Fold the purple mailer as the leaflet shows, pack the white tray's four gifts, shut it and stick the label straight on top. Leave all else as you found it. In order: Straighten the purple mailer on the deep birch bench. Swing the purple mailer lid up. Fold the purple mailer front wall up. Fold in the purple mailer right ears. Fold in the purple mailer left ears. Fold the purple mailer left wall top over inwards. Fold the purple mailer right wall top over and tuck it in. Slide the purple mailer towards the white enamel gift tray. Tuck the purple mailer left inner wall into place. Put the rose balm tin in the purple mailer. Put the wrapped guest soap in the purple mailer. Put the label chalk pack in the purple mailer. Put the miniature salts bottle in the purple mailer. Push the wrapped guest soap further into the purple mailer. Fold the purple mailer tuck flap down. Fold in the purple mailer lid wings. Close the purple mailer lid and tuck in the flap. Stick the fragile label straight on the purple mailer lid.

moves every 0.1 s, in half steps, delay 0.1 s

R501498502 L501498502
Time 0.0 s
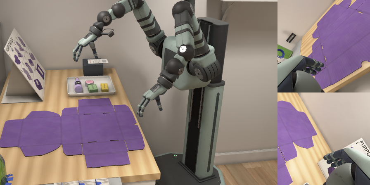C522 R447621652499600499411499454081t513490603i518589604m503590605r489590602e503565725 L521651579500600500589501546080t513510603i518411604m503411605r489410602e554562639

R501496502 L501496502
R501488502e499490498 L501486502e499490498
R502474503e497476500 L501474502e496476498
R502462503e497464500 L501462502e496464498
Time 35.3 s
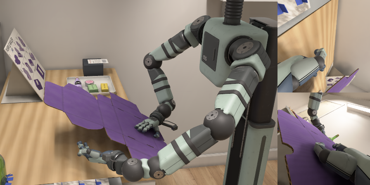C522 R515688584456570444473430434050t555562570i522620581m504629586r485625579e526628668 L467644509453444568562424481000t545425561i519416606m511417608r489416602e568616486

L511496529502508506500
Rt498503500m499500500r500498502 L519494555502518510500
Rr500495506 L517496569502522513500
Rt497503500r500495506 L512496570501524512500
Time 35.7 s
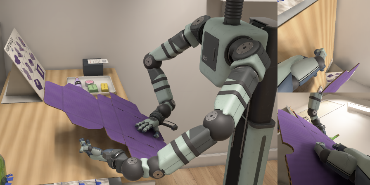C522 R515688584456570444473430433048t555564569i522620581m504629586r485626577e526628668 L470643516462441571564428474000t545425561i519416606m511417608r489416602e566618488

Rr500497504 L502496572501526509500
Rt497502500r500496505 L492494572500526507500
Rt497501501r500496505 L485494572499526506500
Rm501500500r499496505 L484492568498526504500
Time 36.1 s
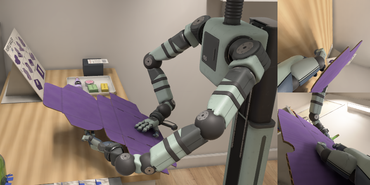C522 R515688584456570444473430433046t553566569i522620581m503629586r485623580e526628668 L470643531479438576563432462000t545425561i519416606m511416608r489416602e559621496

Rt497500502r499496505 L489486550498524504500
R501502502502502499500 L497484531498520504500t498502501
R506502501504500488500t498500502r500494507 L510488515493514515500t500503501
R507502500506500474500 L521496509488510525500t503505502
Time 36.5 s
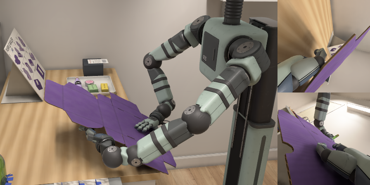C522 R516688584456571445473431433045t551567570i522620581m504629586r485623581e526627668 L468641541494439579558433453000t544426561i519416606m511416608r489416602e552620503

R510502500506500467500e484472516 L526500506487508531500t505506501
R512502499505500465500t500501500r499500500 L526500506486508532500t504506501
R513502498505500465500m499499501r498501498 L525502504486508532500t502504500
R513504498505502462500t500500499m498498502r495501498 L525500504487508531500t497500499
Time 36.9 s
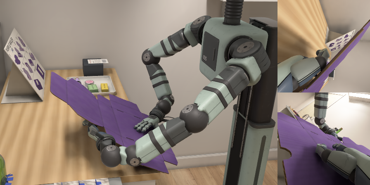C522 R519688584474580446457440432046t550567571i522620581m505631583r487627574e523622671 L475641542514450585570444456004t548433562i519415606m511416608r489416602e552621504

R512504496502502462500m496496505r493498502 L528500505487506531500t496499499
R512502496501502463500m495493508r491492510 L527500503487506534500t496498499
R512504496500504461500m494490512r490490513 L525500504487508534500
R510506498502504462500m493489512r490490513 L525500507487508531500
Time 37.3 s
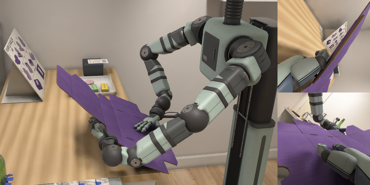C522 R522686583489582444446448434047t550567570i522620581m504633581r487630570e521618673 L480642543527461588579456456003t544431561i519415606m511416608r489416602e552620504

R506510498504502470500m493489512 L526500509487508531500
L527498508487508531500
Rm495489511r491490512 L526498506486508532500
Rm496490510r491490512 L526498506486508532500
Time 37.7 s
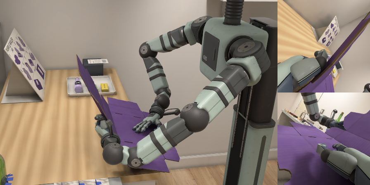C522 R523686583497582442440453436046t550567570i522620581m502630584r484628573e521617673 L486643544541479589585472455003t543431561i519415606m511415607r489416602e552618501

Rm497491510r492490512 L530498508480512531500
Rm499491509r493489512 L536500509473518531500e486464490
R505512504m501493507r496490512 L537502508470522534500
Rm503499501r498490511 L539506510469522532500e477444492
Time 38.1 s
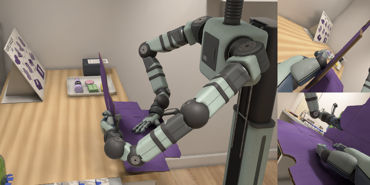C522 R522686582498582443439454436045t550567570i522620581m502628587r482625578e520616673 L493644545553506585584484448004t543431561i519414605m511414607r489416602e550611499

Rm505500499r500490511 L539510510470522531500e476426487
Rm506501498r501491510 L539516507471522532500e475416493
Rm505501497r502490511 L536526506474522536500e476426505
Rm501501498 L535532505478520538500e478442513
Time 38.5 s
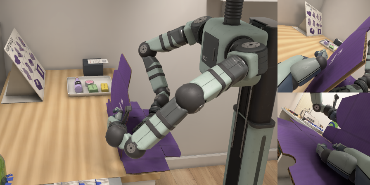C522 R522686583498583444438455435045t550567570i522620581m507628585r485625578e520616673 L499647546559533573579492440004t543431561i519414605m511414607r489416602e544594498

Rm497500500 L531534503482522537500e479462519
Rm496500501 L526536502484522540500e482472520
Rr498490511 L520536503487524541500e485480520
Rm498500501r497490511 L516534501490524541500e487492519
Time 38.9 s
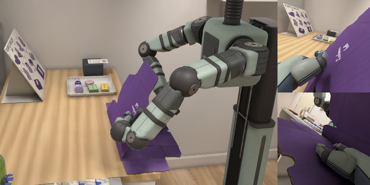C522 R522686583499583445437456435045t550567570i522620581m505629585r486625578e520615673 L505655546556558559570505428004t543431561i519414605m511414607r489416602e541587501

Rr496489511 L513534501490526541500e487496519
Rr496489511 L511534502490526541500e485496523
Rr496489511 L506528501490526541500e484492526
Rr496489511 L506526501492526540500t500501500e485494528
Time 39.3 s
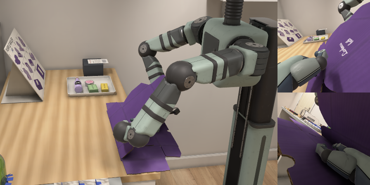C522 R522686583499583445438456435046t550567570i522620581m504629585r485625578e520615673 L506662546544577545552519417004t543431561i520414605m512414607r489416602e538585506

L508530501489526540500m501505501e480492531
L510534503488524538500
Rr497490511 L511532505488516525500
Rr498490510 L512526504490508510500m500507502
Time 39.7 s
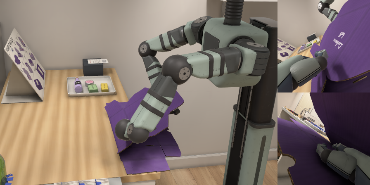C522 R522686583499583444438456435045t550567570i522620581m503629585r484625578e520615673 L505665545524590536529529409008t543432561i521411604m513410605r489416602e536582510

Rr499491510 L513526505490504500500
Rr500490511 L512526506490502497500i497503501
Rr500491510 L512524506489502495500i495503501
Rm500499501 Li492503500
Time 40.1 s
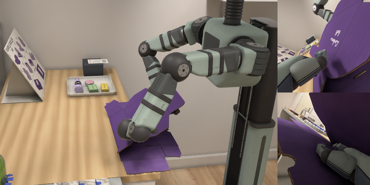C522 R522686583499583445438456435045t550567570i522620581m504629585r485625577e520615673 L505666545521591536529530409009t543432561i521410604m513409605r489416602e536581510

L510524508i493504501
Rm500499500r500490511 L509524506490502492500i496504501
L509520506493498483500i498503501
L507514507494496475500e502516489
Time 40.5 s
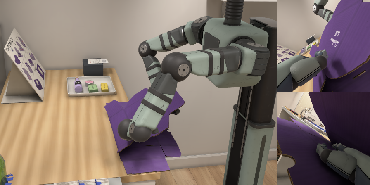C522 R522686583499583445438456435045t550567570i522620581m504629585r485625578e520615673 L506666545522590537529530409009t543432561i520410604m512409605r489416602e536582510

Rr499490511 L506514505495498479500
Rm499499502
Rm499496506r498490511
hold
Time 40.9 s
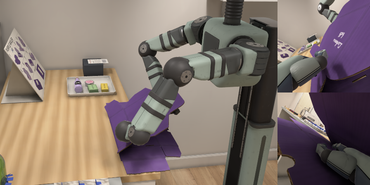C522 R522686583499583445438456435045t550567570i522620581m504629585r485625578e520615673 L506665545529587539534528410008t543432561i521411605m513410605r489416602e537584507

Rr497490511
Rm499497503r497489511
Rm499503496
Rm499504494r498489511
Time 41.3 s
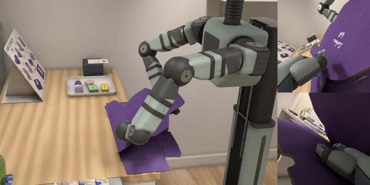C522 R522686583499583444438455436045t550567570i522620581m503628587r485624579e520615673 L506665545529587539534528410008t543432561i521411605m513410605r489416602e537583507

Rr498490510
Rm500500499r498491510
Rm501498503r498492509
hold
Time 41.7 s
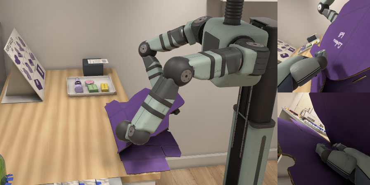C522 R522686583499583445438456435046t550567570i522620581m503631583r485625578e520615673 L506665545529587539534528410008t543432561i521411605m513410605r489416602e537583507

hold
Rm500499501r499491510
Rr499490511
hold
Rm500499501
Rm500498502 L506512505493500493500
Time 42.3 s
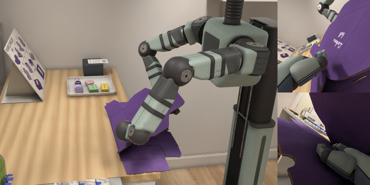C522 R522686583499583445438456435045t550567570i522620581m504629585r485625578e520615673 L506665545529587539534528410008t543432561i521411605m513410605r489416602e537583507

Rr499490511 L506502505495490476500
Rm500498503 L503492505500480458500
L500482503504474451500i497501500
L497472502506472449500t500499500m501506501
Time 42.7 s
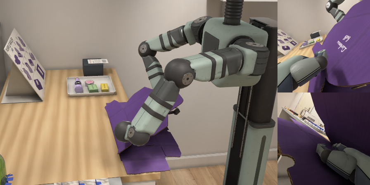C522 R522686583499583445438456435045t550567570i522620581m504629586r485625578e520615673 L506663546544578545551520416005t543432561i520414605m512414607r489416602e539585504

Rm499498502 L496464501507472451500
Rm499501499r498489511 L490460500508472453500
Rm498503496r497489511 L486460500508472453500
Rm498504494 L483460500509472454500
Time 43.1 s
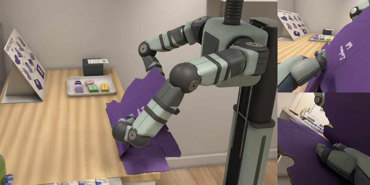C522 R522686583499583444438456435046t550567570i522620581m503630585r485624578e520615673 L504654547557556560571503430001t543431561i519417606m511417608r489416602e542586499

Rm500503496r497490510 L476460497512470455500
Rm501502498r496491510 L469462497512468455500
Rm501501499r496492509 L464466498513468456500
Rm501498502r496493509 L460468499516468457500
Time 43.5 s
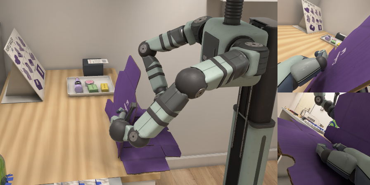C522 R522686583499583445438456435047t550567570i522620581m503632582r485625577e520615673 L498646546556531577583483447001t543431561i519417606m511418608r489416602e546588494

Rm500498503r497491510 L455476495516472457500
Rm500497503r497490511 L448484492513476456500
L443498489505486452500
Rr498490511 L445506478500498451500
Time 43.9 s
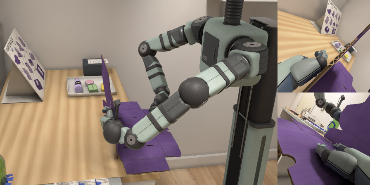C522 R522686583499583445438456435045t550567570i522620581m503629585r484625578e520615673 L487641545548506587581460458001t543431561i519417606m511418608r489416602e547598495

L471504452495504465500
Rr499490511 L501500428492504486500
Rm500499501 L520496417491504509500
Rm500499502 L528498419491504526500
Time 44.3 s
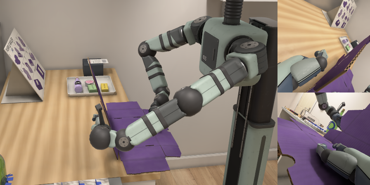C522 R522686583499583445438456435045t550567570i522620581m504629585r485625578e520615673 L485642529551505586575448459001t543431561i519417606m511418608r489416602e547605499

Rm500498503 L532500431491504543500
L536502443494504553500e530502466
L539502451494504558500e531506468
L537502455494504553500
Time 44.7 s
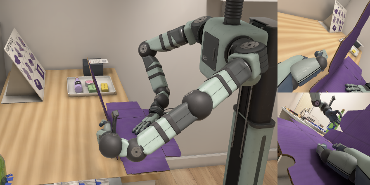C522 R522686583499583444438456435045t550567570i522620581m504629586r485625578e520615673 L492643516546529584588478459001t543431561i519417606m511418608r489416602e553604491

Rm500498501 L524502471495504535500
Rm499500499 L510500490499502513500
Rm499501498r498489511
hold
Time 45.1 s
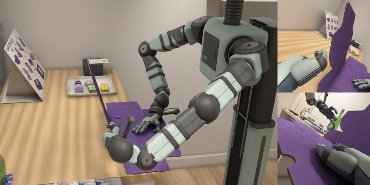C522 R522686583499583444438456435045t550567570i522620581m503629585r485624578e520615673 L494644514544535583590487458001t543431561i519417606m511418608r489416602e556605489

hold
Rm500500501r497489511
Rr497490511
Rr497490510 L502500503
hold
